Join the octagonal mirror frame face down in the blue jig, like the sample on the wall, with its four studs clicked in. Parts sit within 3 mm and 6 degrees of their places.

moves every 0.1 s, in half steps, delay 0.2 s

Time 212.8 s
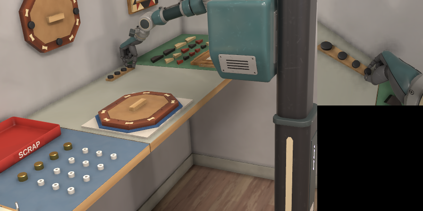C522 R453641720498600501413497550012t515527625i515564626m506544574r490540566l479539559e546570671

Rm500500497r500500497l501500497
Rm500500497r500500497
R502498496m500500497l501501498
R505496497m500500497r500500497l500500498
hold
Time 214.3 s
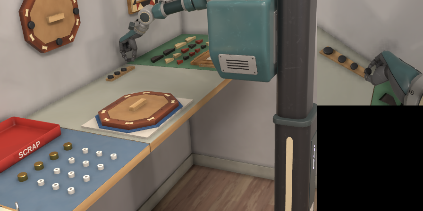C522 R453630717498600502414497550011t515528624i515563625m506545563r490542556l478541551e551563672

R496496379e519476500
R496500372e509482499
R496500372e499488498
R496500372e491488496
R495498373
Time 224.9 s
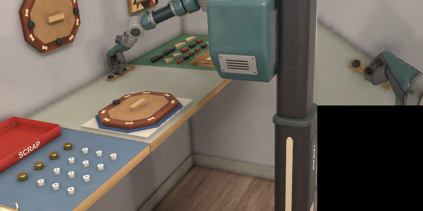C522 R441641698498600502413497550009t515530624i515565625m507544566r490540558l479540553e540565668

Ri502489497m500501498r500501499l500501499
hold
R501490497
R501478497r499501499
R503460494500498500500
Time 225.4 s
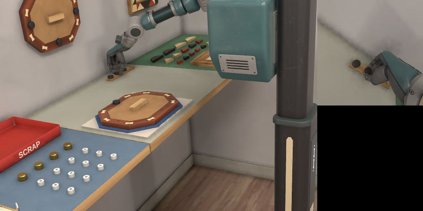C522 R441641698498600502413497550010t515530624i515565625m507545563r490542557l478541551e540565669

R508442486500496500500
R517442466500488500500
R532460439500480500500e544474511
R545480415500472500500
R553492397500464500500
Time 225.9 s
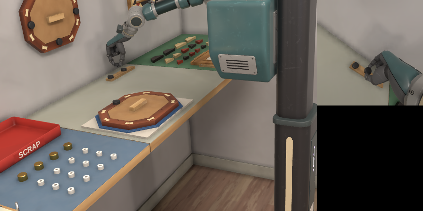C522 R444629691497600502410497542010t515530624i515565625m507545563r489542556l478542551e547559671

R556498386499460498500
R556500383499458498500e551498507
R556500383497458499500e547498505
R558500382497458499500e544502504
R559500384497460499500e536502502
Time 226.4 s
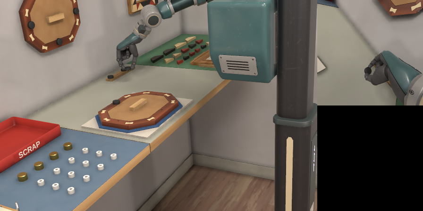C522 R458628663497600501400497508010t515530624i515565625m507545563r489542556l478542551e563557673

R559500384499460498500
R556502383499458498500
R556500383499458498500
R555508389499460498500
R550518401499464498500e493504500
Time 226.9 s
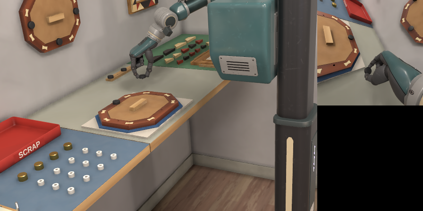C522 R474627632497600500404497471010t515530624i515565625m507545563r489542556l478542551e570558674

R539524421497472499500e488502500
R525524448497482499500e488504500
R513518471499490498500e494510501
R506510487e498506501
R501502495500500500500
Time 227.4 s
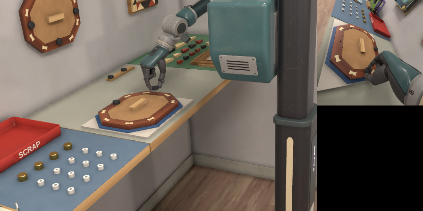C522 R482633615498600498413497450010t515530624i515565625m507545563r489542556l478542551e568559674

hold
hold
R501502497
R501506497501500502500
R501506497
R501506497
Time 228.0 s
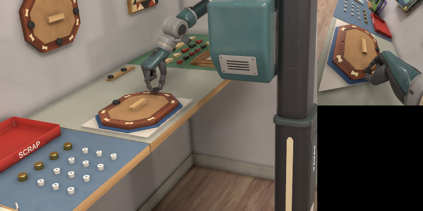C522 R483633615498600498413497450010t515530624i515565625m507545563r489542556l478542551e567560674

R499506498
R501506497
R501504497
hold
hold
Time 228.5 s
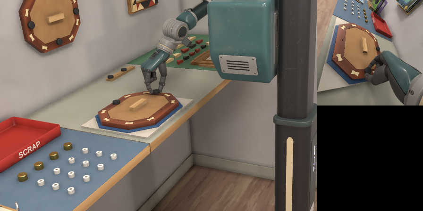C522 R482635615497600499413497450010t515530624i515565625m507545563r489542556l478542551e567561674

R500500496t502510497
hold
Rt502508498i501492498
Rt500503499i500497499
Rt499500500i500501500
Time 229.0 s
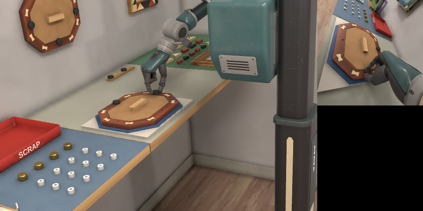C522 R482635615497600499413497450010t516530624i515565625m507545563r489542556l478542551e567561674

R501500497t499499500i500501500
Rt499498500i500502500
Rt500497500i500502500
Rt500494500i500505500m500499502r500499501l500499501
Ri500504500m500499505r501497503l500499504
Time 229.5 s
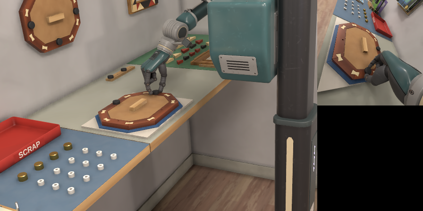C522 R482635615497600499413497450014t515527624i515568625m507545563r489542556l478542551e567561674

Rm500498507r500498506l500499503
Rm499499507l501498505
Rm499500506r500500503l501500503
R502498496r500500502l500501503
R502496496r500500502l500500502
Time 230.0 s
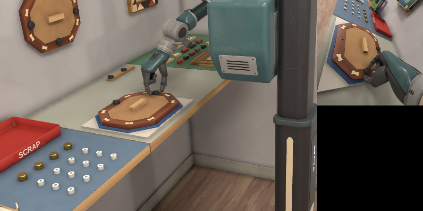C522 R482635615497600499413497450020t515522624i515572625m506543571r490540562l478539556e567561674

R501496497m500500502r500500502l501499503
Rr500500502l501499502
Rr500500502
hold
R501496497t500499500i500501500
R501486497
R500476500
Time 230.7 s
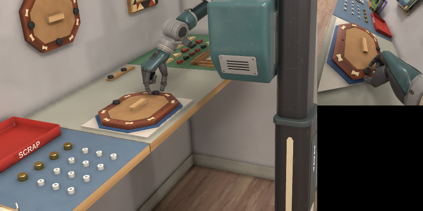C522 R482635615497600499413497450021t515522624i515573625m506543574r490540566l479539560e567561674

R494474513500506500500t500499500
R487476533500516500500
R478486564500530500500
R468496591500540500500
R460500610500546500500e513500499
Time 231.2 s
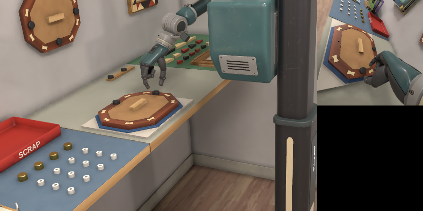C522 R480629623497600499408497461022t515521624i515573625m506543574r490540566l479539560e571559674

R457500616501550502500e504498500
R457498616503550501500
R460500617502550499500
R458500618502552499500
R456500619503552501500
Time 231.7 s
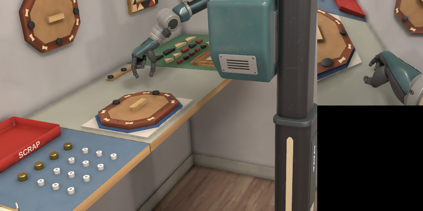C522 R470629651497600500400497500022t515521624i515573625m506543574r490540566l479539560e571559674

R456498619503550501500e457496498
R457498616503550501500
R455496617503552501500
R457500616503552501500
R460508610503548501500e426510488
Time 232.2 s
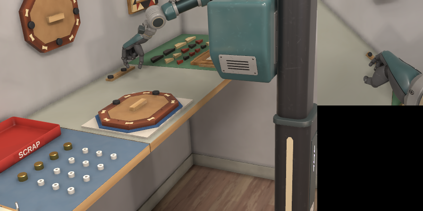C522 R458629683497600501411497546022t515521624i515573625m506543574r490540566l479539560e560559673

R465514598503542501500e428512484
R473518569503532501500e438516486
R483516542503520501500
R492510518
hold
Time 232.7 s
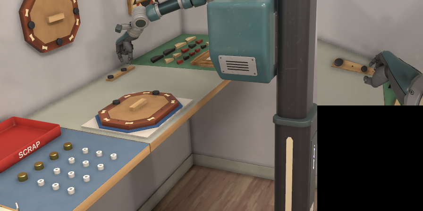C522 R449633709498600503434497575022t515521624i515573625m506543574r490540566l479539560e544562670

R500498496500500500500
R501498495
hold
R500502496
R496508493
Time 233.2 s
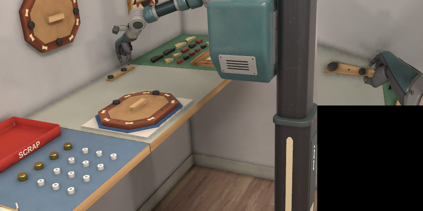C522 R449634710498600503436497576022t515521624i515573625m506543574r490540566l479539560e544563670

R491516489
R491524489
R495526491t500502500i500497500
R500520496t500504500i500495500
R501512497t500504500
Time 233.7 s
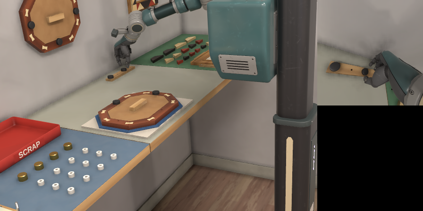C522 R447638709498600503436497576022t515521624i515573625m506543574r490540566l479539560e541565669

R501504497t500504500i500495500
Rt500503500i500495500
Rt500503500i500495500
Rt500503500i500495500
Rt500504500i500495500
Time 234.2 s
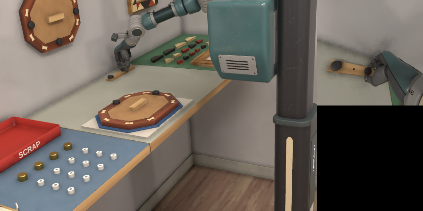C522 R447641709498600503436497576013t515526624i516566626m506543574r490540566l479539560e541566669

Rt500501500i500497499
Rt500505499i500493498m500500498r500501499l500500499
Rt501510497i502489496m500500497r500500497l500500497
Rt501511497m500500497l501500497
Rt501512497i502488497m500500497r500500497
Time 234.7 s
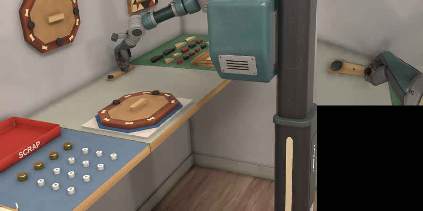C522 R447641709498600503436497576010t515528624i516563625m506543572r490540564l479539558e541566669

Rm500500497r500500497l501501498
Rm500500497l500500498
Rm500500497r500500497l500500498
R502498496m500500497r500501497l500500498
R502486496
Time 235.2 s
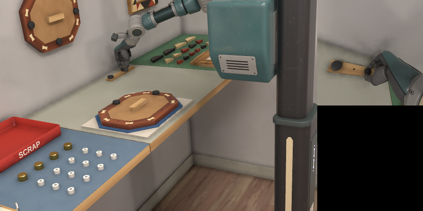C522 R447641709498600503436497576010t515528624i516563626m506544568r490540560l479540555e541566669

R503472494m500500497r500501498l500501498
R507450480
R513436460e522460506
R521448429m500501498r500501498l500501498
R529470404
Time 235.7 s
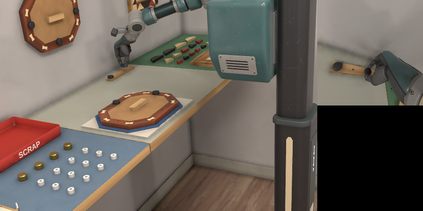C522 R448632705498600503436496576010t515528624i516563626m506544565r490541558l478541552e545561670

R533488387
R535496379r499502499
R536500376e515492503
R536500376e507490500
R539500377e496492498
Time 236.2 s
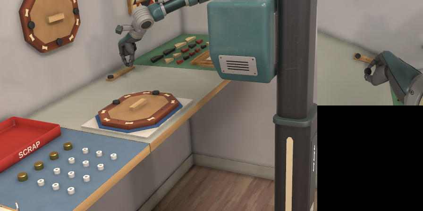C522 R456627677497600504436495576010t515528624i516563626m506545563r490543555l478542551e553556672

R538500375e486498496
R536500376e475496494
R536502376e464496491
R536502376e456496489
R537500378e446498483
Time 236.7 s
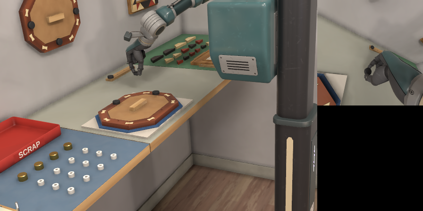C522 R466627644497600504436495576010t515528624i516563626m506545563r490543555l478542551e548554670

R537500378499500498500e431498473
R537500378e422500467
R535500379e412504457
R535500379499500498500e405508445
R537500378e400508433
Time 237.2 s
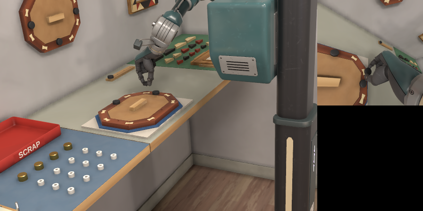C522 R476627612497600503436496576010t515528624i516563626m506545563r490543555l478542551e528554662

R536502381e398492409
R533510390e405494403
R529520404e421514410
R522526431
R512522461
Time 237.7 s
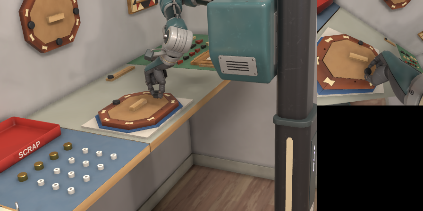C522 R485629582497600502436496576010t515528624i516563626m506545563r490543555l478542551e502555639

R506512483
hold
hold
hold
R499500498
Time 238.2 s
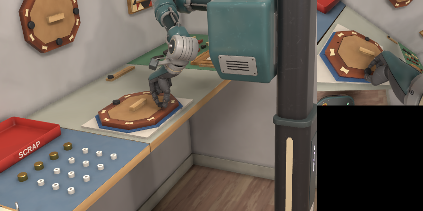C522 R487632577497600502436497577010t515528624i516563626m506545563r490543555l478542551e498559634

hold
R501504497
R501508497
R501508497
R501506497
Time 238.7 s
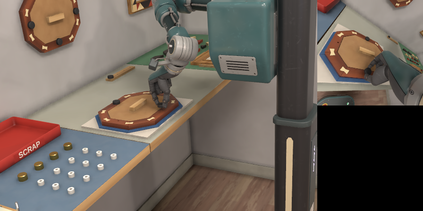C522 R486633577497600501436497576010t515528624i516563626m506545563r490543555l478542551e498559634

R502506496
R501506497
R501504497
hold
hold
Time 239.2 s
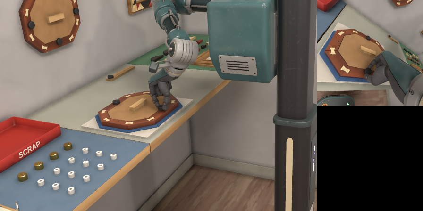C522 R486635577497600502436497576010t515528624i516563626m506545563r490543555l478542551e498561633

hold
R501500497t500505499i501494498
Rt500499500i500499500
R501502497i500501500
Rt500499500i500502500
Rt500498500i500502500
Rt500497500i500503500
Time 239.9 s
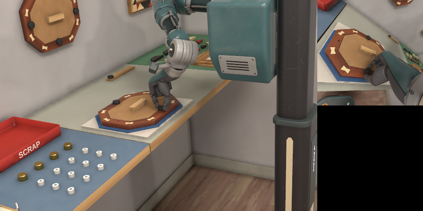C522 R486635577497600501436497576013t515527624i516566626m506545563r490543555l478542551e498561633

Rt500493500i500507500m500499504r500498504l500499503
Rt500493500i500506500m500500506
Rt500498500m500500506r500498507l501498506
Rm500500506r500500504l501500504
R501498497m500499505r500500503l500500503
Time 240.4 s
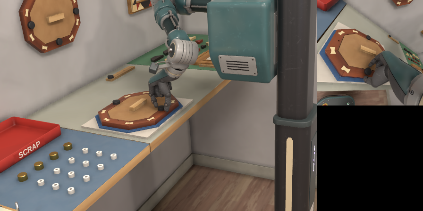C522 R486635577497600501436497576023t515520624i516572626m506544568r490541560l478540554e498561633

R501494497r500500502l500500502
Rm500500502r500500502
Rr500500502
Rr500500502l501500501
hold
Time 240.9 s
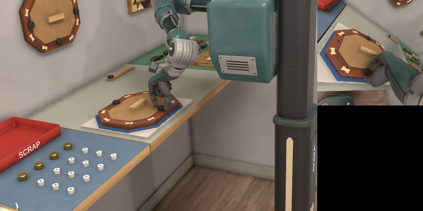C522 R486634577497600502436497576021t515522624i516573626m506544574r490540566l478539559e498560633

Rr500499501
Rl500499501
hold
R502500499
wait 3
R501488497t500499500
R500476500
R494474513
